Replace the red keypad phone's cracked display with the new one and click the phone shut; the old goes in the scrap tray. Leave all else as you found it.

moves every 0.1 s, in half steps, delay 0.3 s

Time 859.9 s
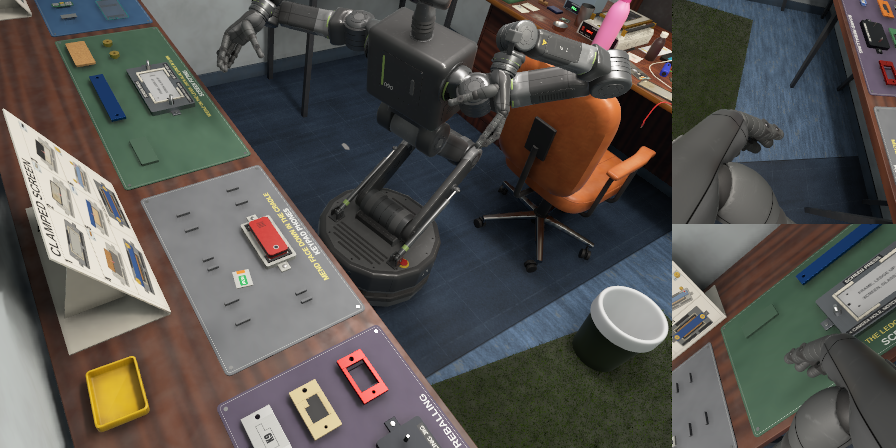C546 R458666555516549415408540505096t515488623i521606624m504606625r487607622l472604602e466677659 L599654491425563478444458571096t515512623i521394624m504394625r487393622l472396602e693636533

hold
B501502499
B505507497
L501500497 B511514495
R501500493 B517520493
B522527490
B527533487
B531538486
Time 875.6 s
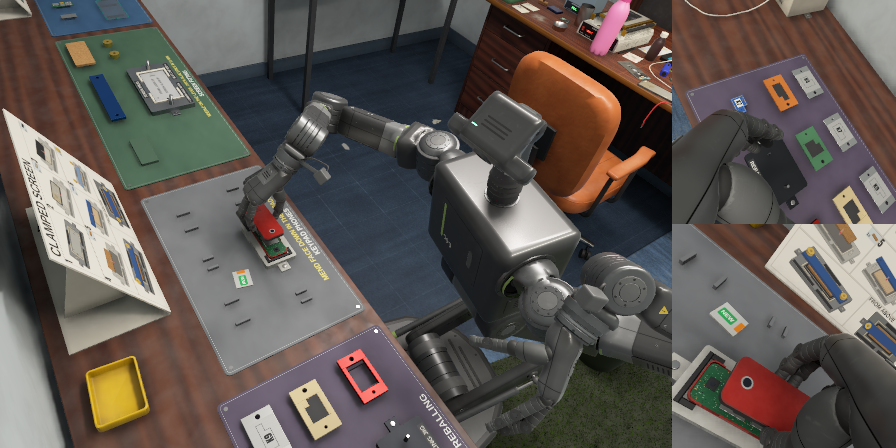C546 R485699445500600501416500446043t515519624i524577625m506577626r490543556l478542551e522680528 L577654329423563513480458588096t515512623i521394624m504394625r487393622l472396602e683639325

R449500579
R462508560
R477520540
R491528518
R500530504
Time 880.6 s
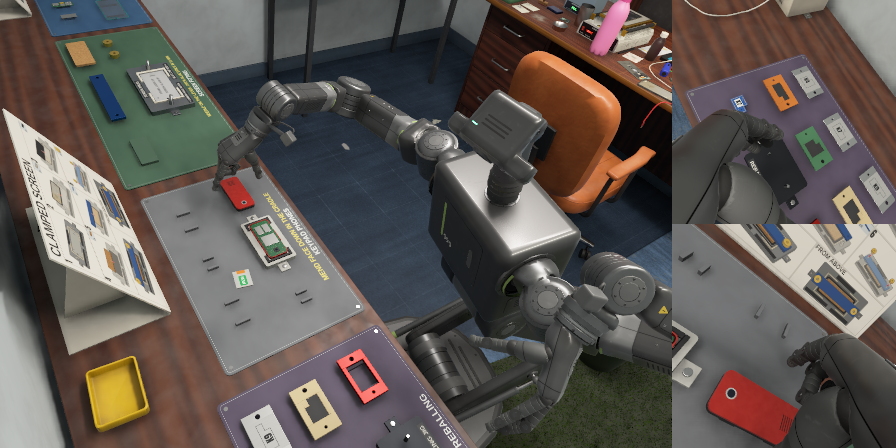C546 R467701474498600501414499449070t515489623i516605624m506543579r490540566l479539560e536678543 L577654330423563513480458588096t515512623i521394624m504394625r487393622l472396602e683639325

R517498474t500510501i500489502
R531498452500498500500t500513501i500489501
R548500427t500511499i500489498e473506475
R559500408499498498500t500510493i500489491e465506468
R561498403499496498500t500512485i500487484
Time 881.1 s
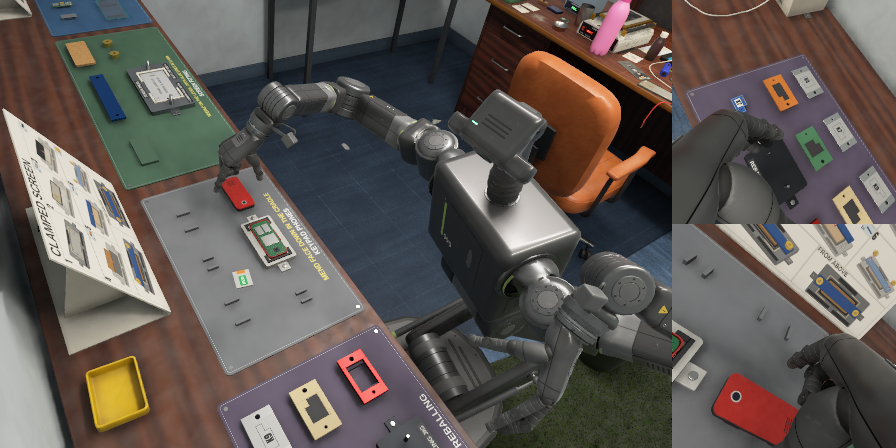C546 R468701472498600501414499449063t516493624i515600625m506544574r490540566l479539560e535678542 L577654330423563513480458588096t515512623i521394624m504394625r487393622l472396602e683639325

R553500415t500511484i501489485
R543504436499498498500t500507490i500497493
R529512458t500505495i500497497
R517522479t500501500i500499500
R508522494t500500499i500499499
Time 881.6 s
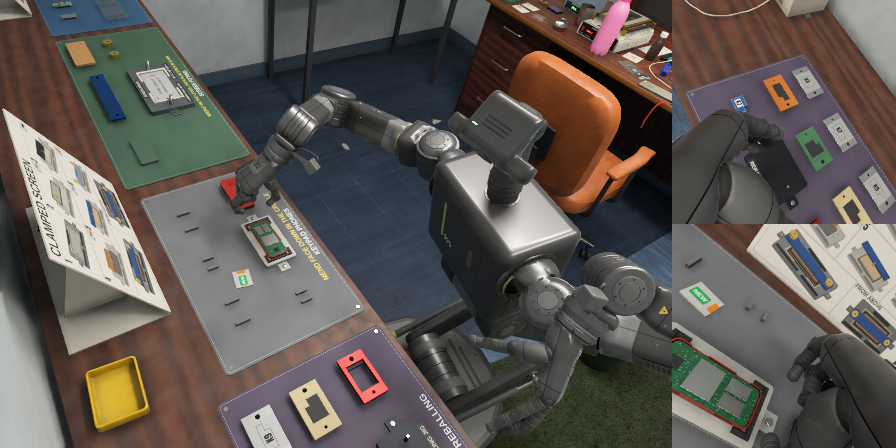C546 R481701449499600501415500447032t516514611i516578610m506543574r490540566l479539560e525680532 L577654329423563513480458588096t515512623i521394624m504394625r487393622l472396602e683639325

R504510498t500501499i500499499
hold
Ri500499500
hold
R502506499
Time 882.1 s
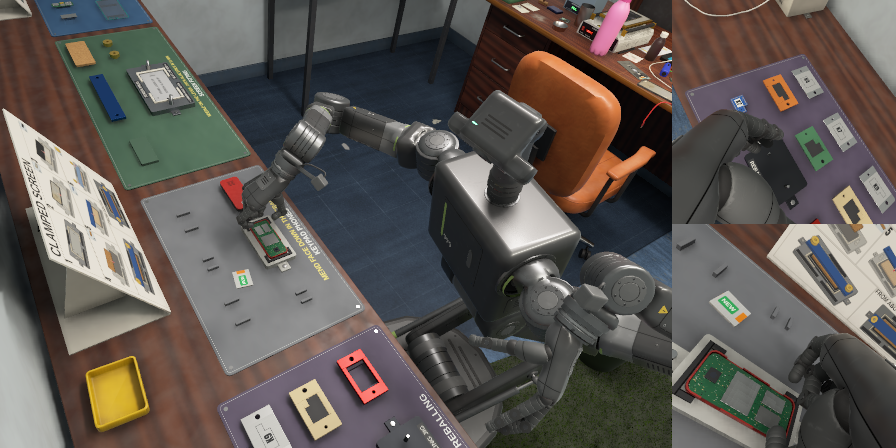C546 R485705444500600500415500447027t516517607i516576608m506543574r490540566l479539560e523682529 L577654330423563513480458588096t515512623i521394624m504394625r487393622l472396602e683639325

R504520498
R504528500500498500500
R504528500
R504522498
R503512496
R504504498
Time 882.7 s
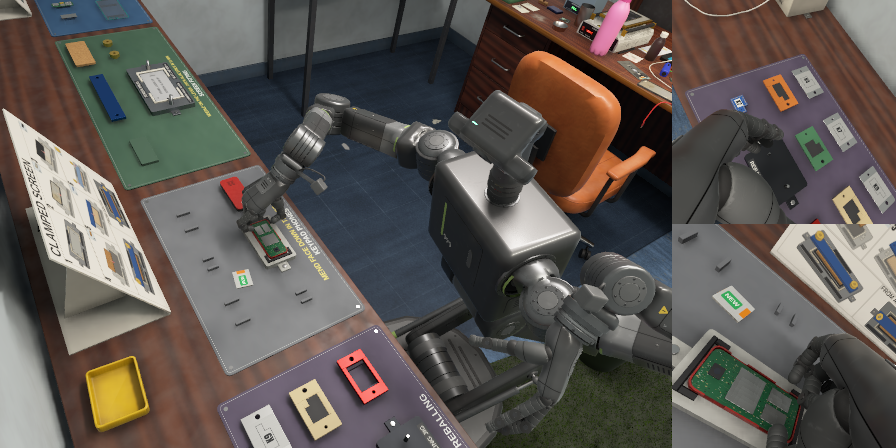C546 R485708444500600500416500446026t516519606i516575608m506543574r490540566l479539560e524684529 L577654330423563513480458588096t515512623i521394624m504394625r487393622l472396602e683639325

hold
R504500498
Rt500502500i500497500
Rt501504500i501495500
Rt501504500i500499500
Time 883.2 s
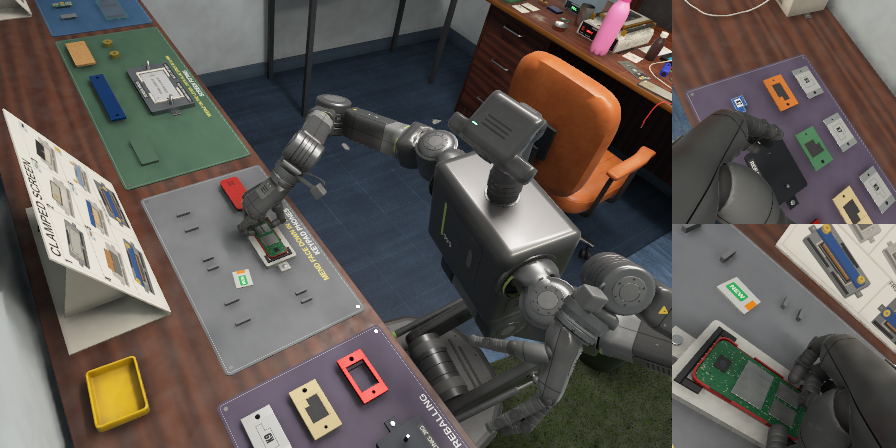C546 R485712444500600500416500446026t516519606i516575608m506543574r490540566l479539560e525685530 L577654330423563513480458588096t515512623i521394624m504394625r487393622l472396602e683639325

Rt501502500
Rt500501500i501497499r500500499
Rt500502499i501495498m500500497r500500497l500500498
hold
Rt500503499i500495499m500500497r500500497l501500497
Rt500504499m501500497r500500497
Rm501500497r500500497l501501497
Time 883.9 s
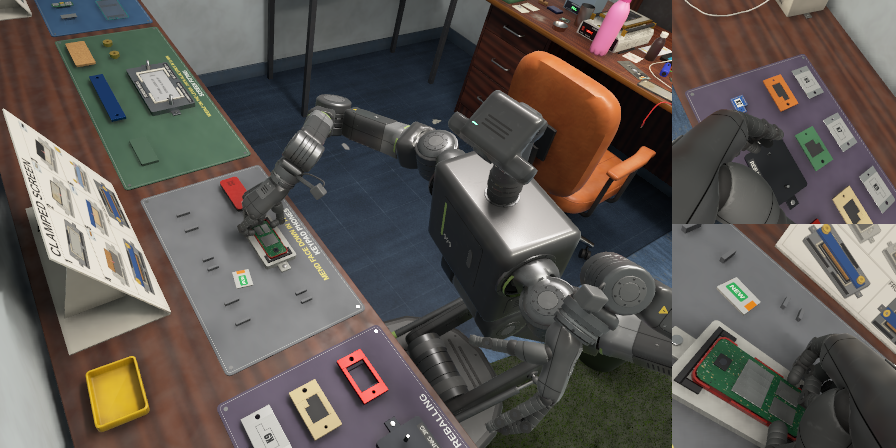C546 R485712444500600500416500446023t516521607i517573607m506544573r490540565l479539559e525685530 L577654330423563513480458588096t515512623i521394624m504394625r487393622l472396602e683639325

Rm500500497r500500497
R504498498
R504490498m500500497r500501498l500501498
R501478497
R496460500
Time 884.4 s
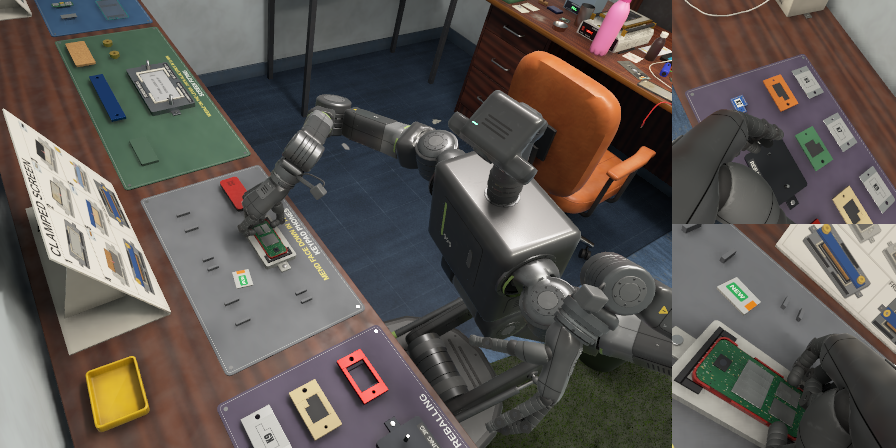C546 R485712444500600500416500446023t516520606i517573607m507544568r491540560l479540555e525685530 L577654330423563513480458588096t515512623i521394624m504394625r487393622l472396602e683639325

R486448502m500501499r499501499l500501499
R461462507
R437482512
R415494518
R399496521e488498484
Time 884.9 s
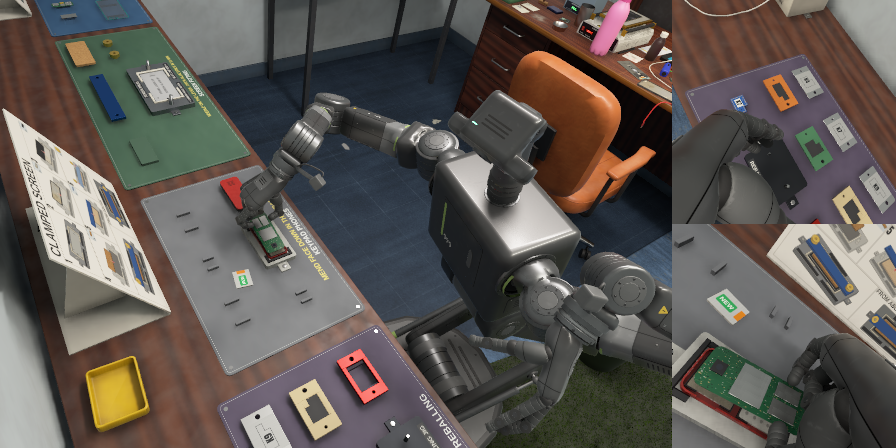C546 R483704444500600500416500446023t516521606i517573608m507544565r490541558l479541553e523682529 L577654330423563513480458588096t515512623i521394624m504394625r487393622l472396602e683639325

R396498522
R397500522
R403500519
R409502518
R432510514501502502500
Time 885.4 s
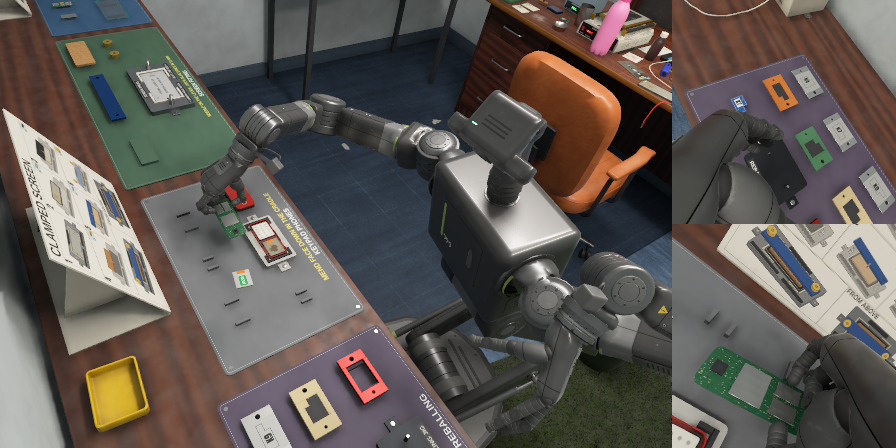C546 R459702450501600500416501446023t516521606i517573608m507545565r490542558l478542552e519681524 L577654330423563513480458588096t515512623i521394624m504394625r487393622l472396602e683639325

R456520510
R479530503
R498532501
R504520498
hold
